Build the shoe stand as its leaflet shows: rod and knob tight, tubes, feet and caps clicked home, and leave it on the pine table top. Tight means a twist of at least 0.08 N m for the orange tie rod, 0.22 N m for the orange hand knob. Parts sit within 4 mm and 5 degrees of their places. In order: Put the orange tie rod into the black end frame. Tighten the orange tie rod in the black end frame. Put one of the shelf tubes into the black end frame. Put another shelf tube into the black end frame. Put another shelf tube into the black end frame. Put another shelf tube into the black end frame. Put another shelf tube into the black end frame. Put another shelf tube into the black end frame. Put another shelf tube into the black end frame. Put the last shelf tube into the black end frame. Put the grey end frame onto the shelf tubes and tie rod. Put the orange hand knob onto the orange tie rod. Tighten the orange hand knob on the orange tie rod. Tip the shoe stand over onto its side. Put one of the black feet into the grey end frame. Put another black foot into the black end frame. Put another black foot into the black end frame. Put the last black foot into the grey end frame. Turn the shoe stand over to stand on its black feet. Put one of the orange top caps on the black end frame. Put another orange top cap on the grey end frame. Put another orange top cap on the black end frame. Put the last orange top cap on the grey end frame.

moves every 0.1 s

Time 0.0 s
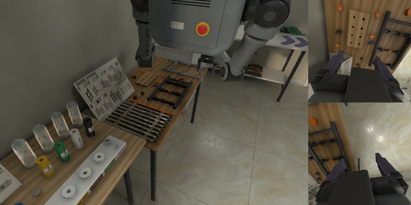C538 R595662545500600500588500453094e599611454 L488656589500600500589500453094e490615500

hold
L499500500
L496501501501499502500
L492503503503498504500
L487504505505497506500
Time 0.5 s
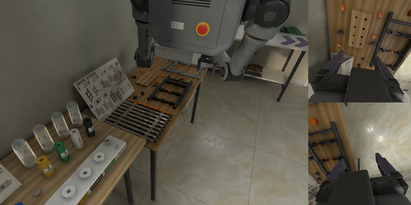C538 R595662545500600500588500453094e599611454 L486657590497600502589504455094e488615499

L482505506507496508500
L479506507509495509500
L479507508511495509500
L480508509513496508500
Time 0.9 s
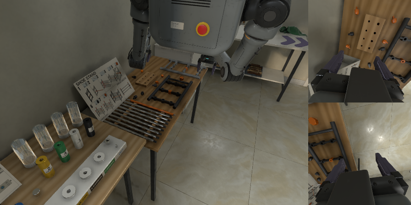C538 R594662545500600500588500453094e598611454 L478659593483598515590521463094e477615496

L483509508514497506500e469496485
L488511504515498504500e463493484
L493514499515499501500e458489482
L501518492512501497500e460486483
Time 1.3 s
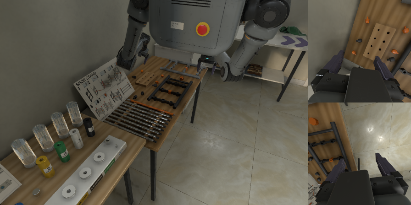C538 R594662545500600500588500453094e598611454 L472664595476591535590534472094e462612489

L508521485509503493500e462484485
L512525475505503489500e462482485
L514529463500503487500e463479487
L515531452495502485500e465477489
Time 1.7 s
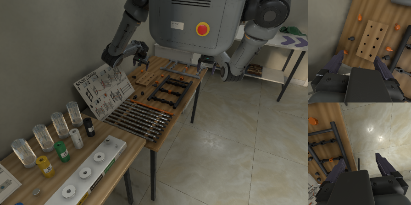C538 R594662545500600500588500453094e598611454 L477675584491590542593523471094e444603483

L514530442491501484500e468476491
L511528434487500485500e470475493
L506525429483498486500e473476496
L502520428481497488500e477477498
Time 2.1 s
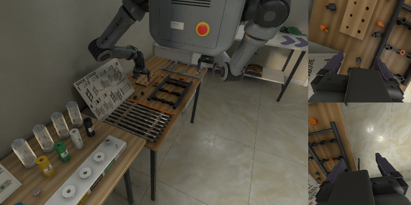C538 R595663545500600500588500453094e598611454 L481688556511596525595496471094e431593480

L499515430480496491500e481478500
L497510435481495493500e484480501
L495505443483495495500e487484502
L494502453485496497500e490487502
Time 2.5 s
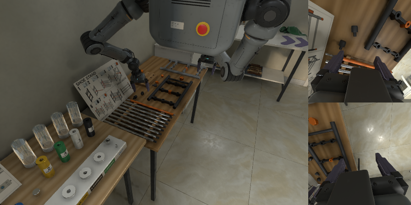C538 R595663545500600500588500453094e599611454 L480692528521598499596479481094e424584480

L495500466488497498500e493491503
L497500479493498499500e496494502
L499500490497499499500
L499500497499500500500
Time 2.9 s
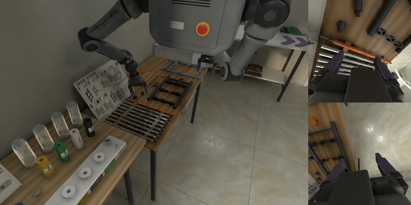C538 R594662545500600500588500453094e599611454 L478692517523596488596475487094e421581480

hold
hold
L502500500499499500460
L509499495497493499460
